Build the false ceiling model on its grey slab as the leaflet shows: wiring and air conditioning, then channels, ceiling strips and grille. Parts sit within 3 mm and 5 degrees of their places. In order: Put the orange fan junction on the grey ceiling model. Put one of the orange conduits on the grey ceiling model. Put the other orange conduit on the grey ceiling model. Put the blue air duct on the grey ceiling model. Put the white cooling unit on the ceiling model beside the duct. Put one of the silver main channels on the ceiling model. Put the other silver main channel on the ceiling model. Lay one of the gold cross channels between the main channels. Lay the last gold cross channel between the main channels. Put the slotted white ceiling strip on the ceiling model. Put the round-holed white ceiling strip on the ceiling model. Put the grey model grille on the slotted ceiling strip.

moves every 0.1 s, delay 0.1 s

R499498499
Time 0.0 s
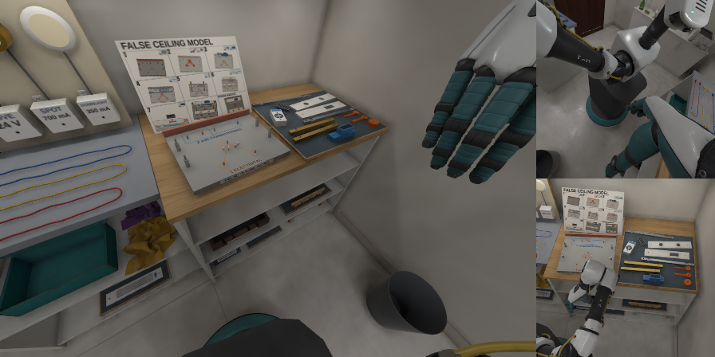C548 R565526289532595497427523436096t515488623i521606624m504606625r487607622l472604602e601493244

R499499499
hold
Re504499502
Re506496502
R499499498e507494502
Re507494503
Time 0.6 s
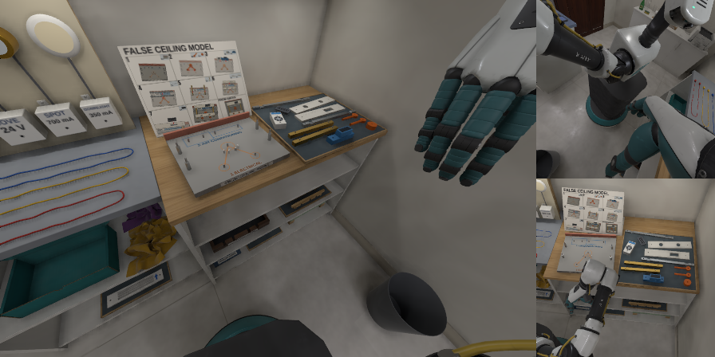C547 R564529291532595497427523436096t515488623i521606624m504606625r487607622l472604602e601494246

Re507493503
Re508491503
Re509490504
Re509489504
Re509489504
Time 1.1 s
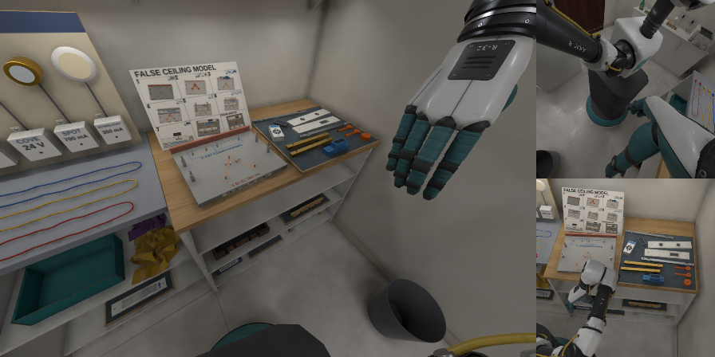C545 R562540297532595497427523435096t515488623i521606624m504606625r487607622l472604602e603499253

Re509489504
Re509488504
Re509488504
Re508488504
Re508489504
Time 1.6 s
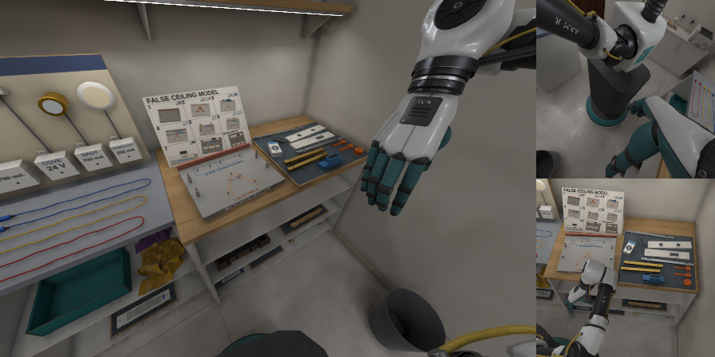C542 R560552302532595497427523435096t515488623i521606624m504606625r487607622l472604602e604505260

Re508489504
Re507488504
Re507488504
Re506488504
Re506489504
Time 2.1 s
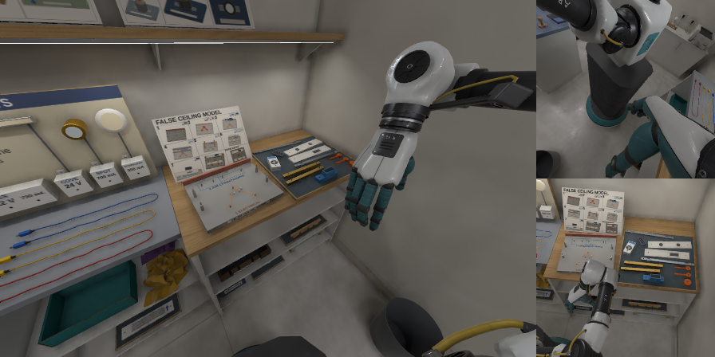C539 R558565308532595497427523435096t515488623i521606624m504606625r487607622l472604602e604511268

Re506489504
Re505488504
R499498499e505488504
Re505488504
R499498499e504491503
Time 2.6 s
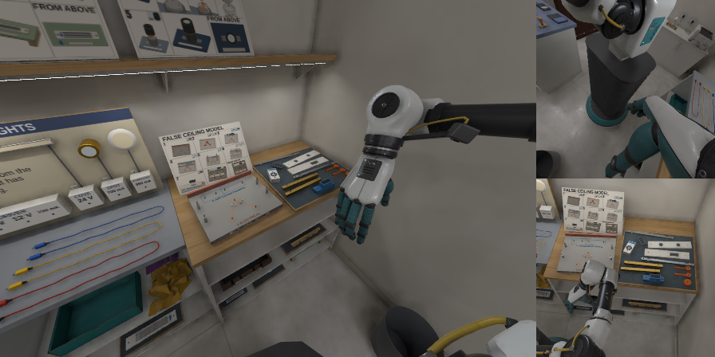C537 R557578312532595497427523435096t515488623i521606624m504606625r487607622l472604602e604516274

Re503493502
Re503496502
hold
Re502498501
hold
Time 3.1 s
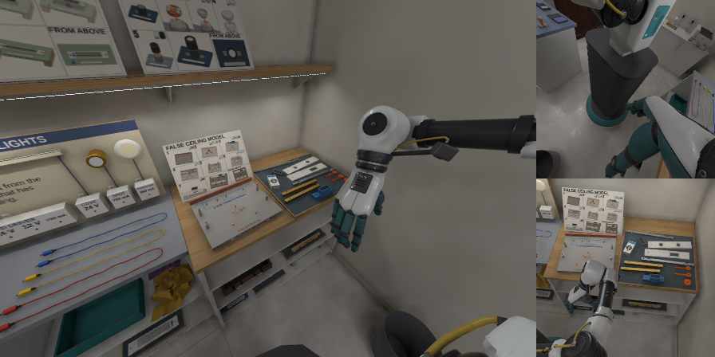C536 R556585314532595497427523435096t515488623i521606624m504606625r487607622l472604602e604518278

hold
R499498499
hold
hold
hold
R498498500
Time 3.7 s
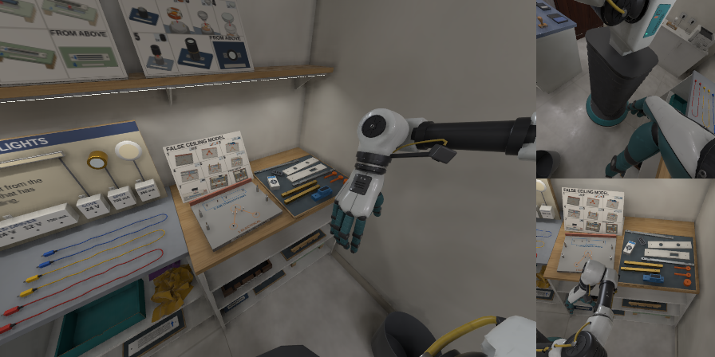C536 R556585315532595497427523435096t515488623i521606624m504606625r487607622l472604602e604518278

R497499501501500501500
R496501504502501503500
R494503507503502505500
R492504511505503508500
R490506515507503510500
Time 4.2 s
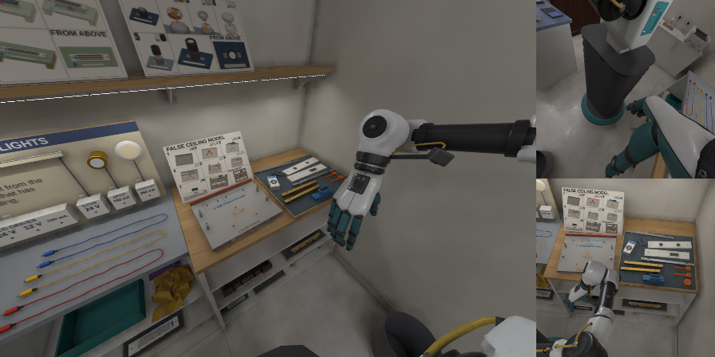C536 R554587318526597500425520438096t515488623i521606624m504606625r487607622l472604602e606520278

R489507519509504512500
R487508522510505514500
R486508527511507516500
R486507531513508517500
R487507535514509518500
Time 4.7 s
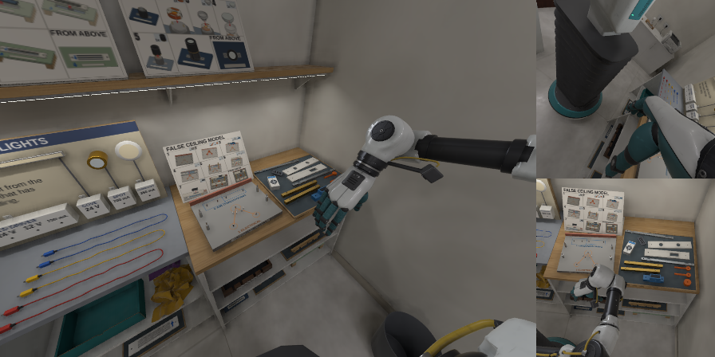C536 R547592330503599516415511448096t515488623i521606624m504606625r487607622l472604602e611530278

R488506539516511519500
R491505543517513519500
R495503546518515520500
R500502549518518519500
R506502551518520518500
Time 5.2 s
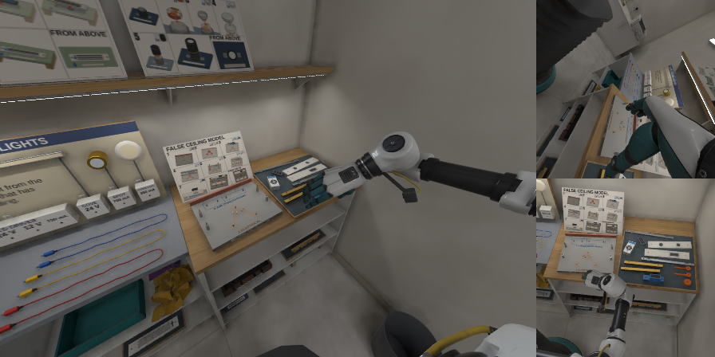C536 R543594353479587545405492470096t515488623i521606624m504606625r487607622l472604602e616548276

R513504553518523518500
R521506552518525516500
R529508550517528515500e500554490
R536508547515530514500e497551490
R543505544512532514500
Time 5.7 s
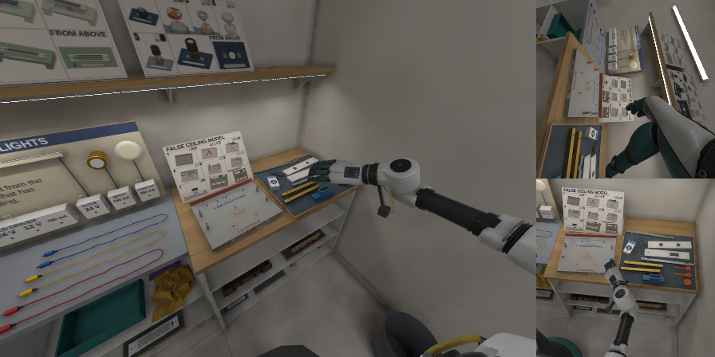C536 R553597377483566573404471504096t515488623i521606624m504606625r487607622l472604602e617566273

R548499541510533515500
R553491537507535517500
R557487533505536519500
R559485527503535521500
R559487520501534522500
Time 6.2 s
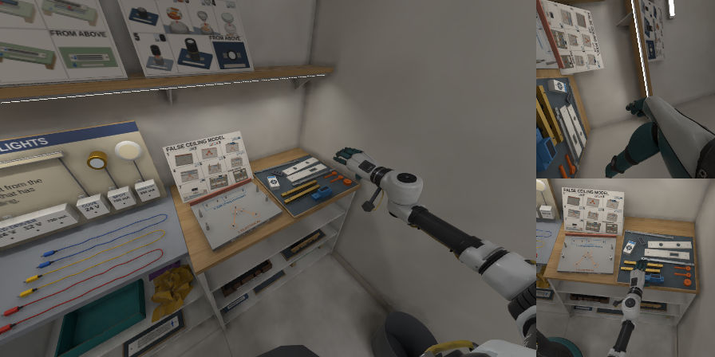C536 R584594398514556581437441551096t515488623i521606624m504606625r487607622l472604602e614584271

R559492514498534522500
R557500508496533522500
R552509502494531522500
R548515496493529521500
R541520491491527520500
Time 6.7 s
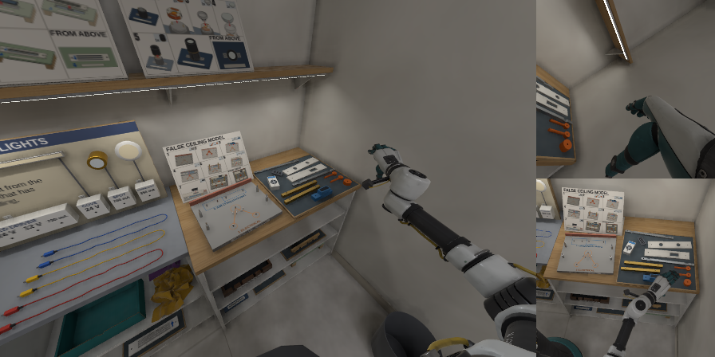C536 R610596401529569566492433574096t515488623i521606624m504606625r487607622l472604602e611589272

R535523488490526520500
R527526485489524519500
R520528483488521518500
R513528482488518517500
R508526482488516516500
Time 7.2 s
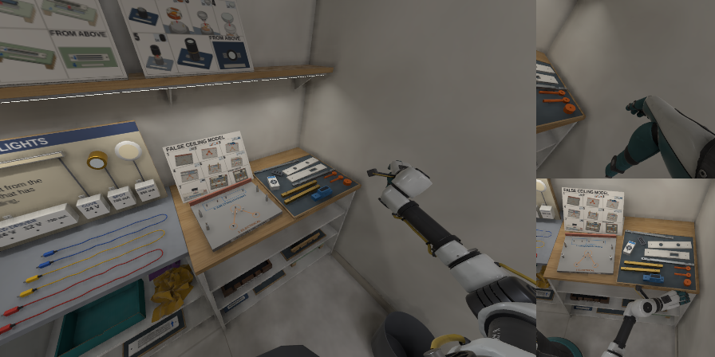C536 R625612393523590537546457577096t515488623i521606624m504606625r487607622l472604602e607594276

R503525481487514515500
R500523482487512513500
R497520483488510512500
R495517484490509510500
R494514485491507509500
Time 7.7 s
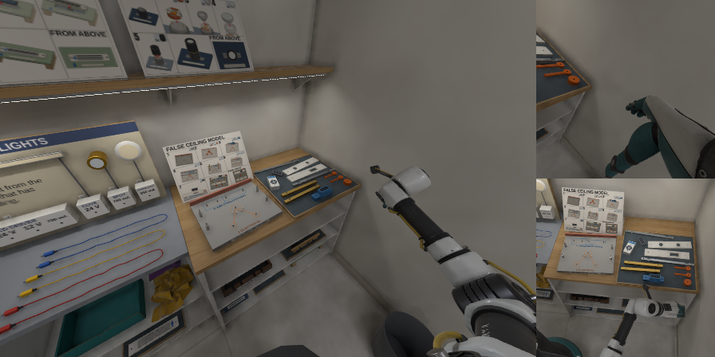C536 R625624384508598516567483572096t515488623i521606624m504606625r487607622l472604602e605596278

R494511488492505508500
R494508490494504506500
R495505492495503504500
R496503494497502503500
R498500497498501502500
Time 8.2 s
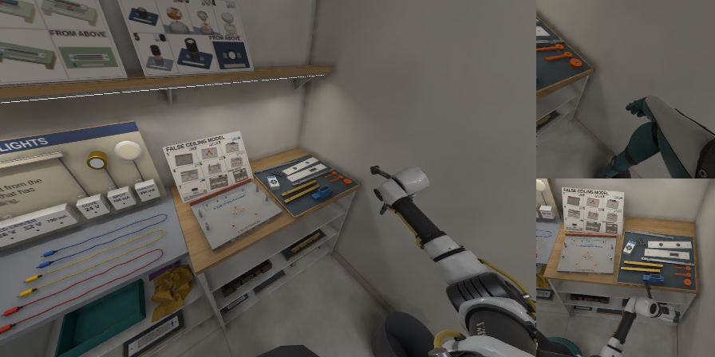C536 R622630379497600505574499568096t515488623i521606624m504606625r487607622l472604602e603597279

R499499498
hold
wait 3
R498496498
hold
hold
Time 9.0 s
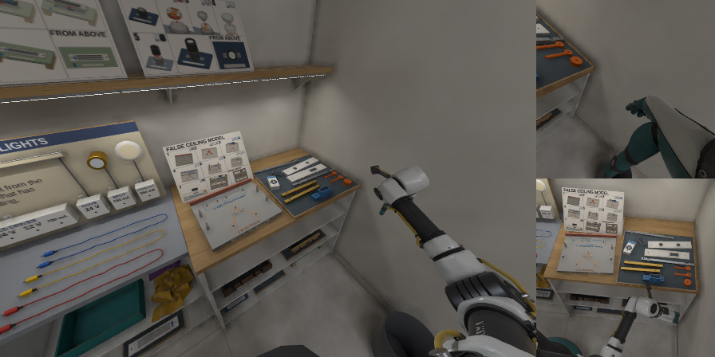C536 R622630379496600504574500567096t515488623i521606624m504606625r487607622l472604602e603597279

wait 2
Ri499500500m500491500r500498500
Ri497500500m500470494r500475500l501490505
Ri495500500m501447474r501445484l504460505
Ri495500500m502449453r502440459l507438484
Rm502470457r502461446l506448457
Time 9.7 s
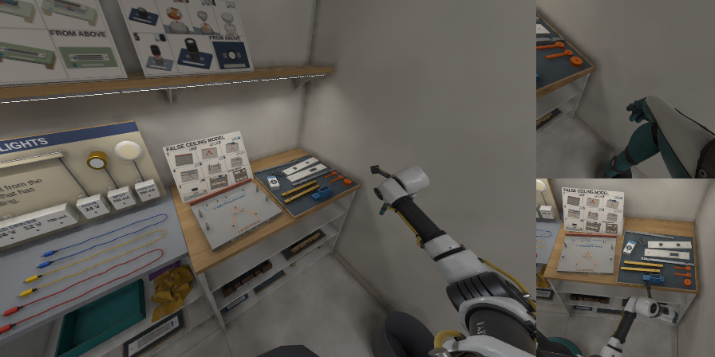C536 R622629379496600504574500567081t515488623i517605624m505562610r488565615l474578610e603597279

Rm501490475l503475456
Rm501499492l500497472
Rm500499498r500501497l500500493
Rm500500499r500500499l501500498
Rl501500498
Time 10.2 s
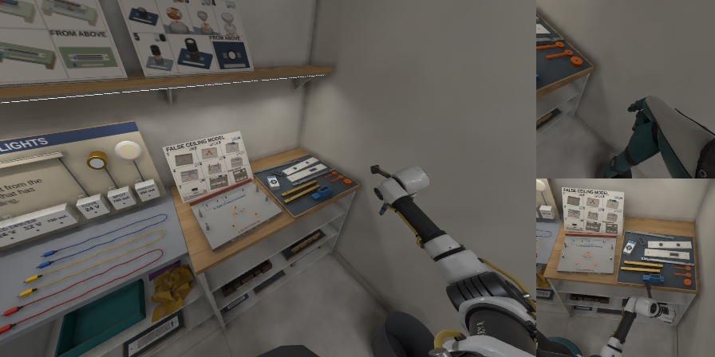C536 R622629379496600504574500567072t515488623i515605624m506544575r490540567l478538562e603597279

Rl501500498 B505495505
B515485514
Rl500500499 B525476524
B533468532
R500503505 B539463537
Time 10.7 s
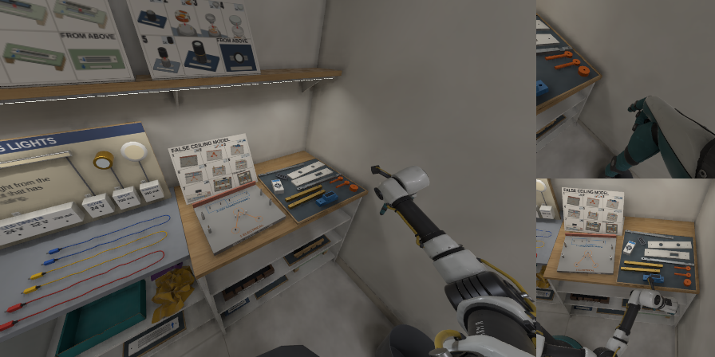C536 R623629380496600504574500567072t515488623i515605624m506544574r490540566l479538560e603597279

B543460540
B543460540
B541462539
B535467534
B527474526
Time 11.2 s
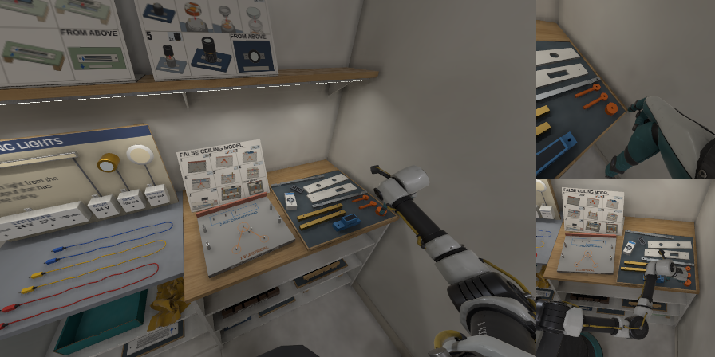C537 R621630378496600503574501567072t515488623i515605624m506544574r490540566l479539560e603596278

B517483517
hold
hold
hold
hold
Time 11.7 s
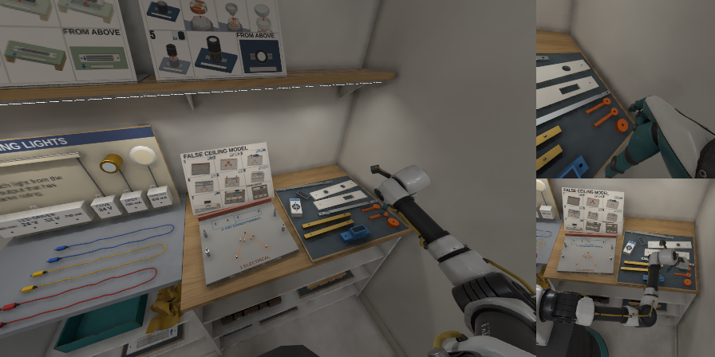C536 R622628378497600504574500567072t515488623i515605624m506544574r490540566l479539560e605596279

hold
hold
hold
hold
hold
